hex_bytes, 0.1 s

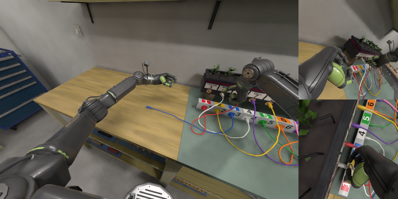R 438 376 440, -30 76 58, 75 56 -35, 7, tips 14 32 105, 18 64 109, 7 45 63, -10 43 56, -22 42 51. L 156 331 495, 82 22 -54, -55 1 -83, 9, tips 18 -30 106, 18 -64 108, 6 -43 74, -10 -40 66, -21 -39 59. Base. Camera 507, 0 68 74, 100 0 0

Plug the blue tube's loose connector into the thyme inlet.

7C58007A0800800800EA18008008008058027F38007F88188007FD81D8067F8817800800800800800800E6B8008008008008008008008008008008008008008008007FC8017FD
